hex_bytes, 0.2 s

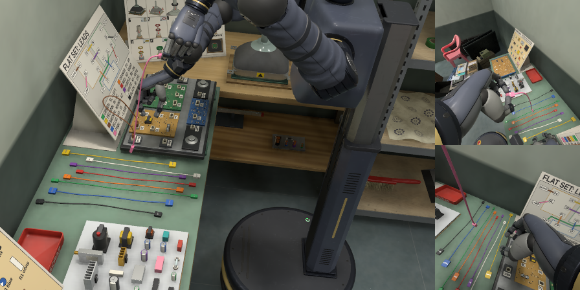R -139 932 1214, -3 94 -34, -100 0 10, 13, tips 14 27 124, 15 66 126, 6 44 74, -10 41 66, -22 39 60. L -86 665 1097, -42 91 4, 9 0 100, 2, tips 18 -34 107, 18 -57 108, 6 -45 63, -10 -43 56, -22 -42 51. Base. Camera 1899, 5 65 76, 100 -7 0

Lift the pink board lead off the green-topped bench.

800800800800800800DE7800800800800800800800800800800800800800800800800800800800800800FFF800800800800800800800800800800800800800800800800800800
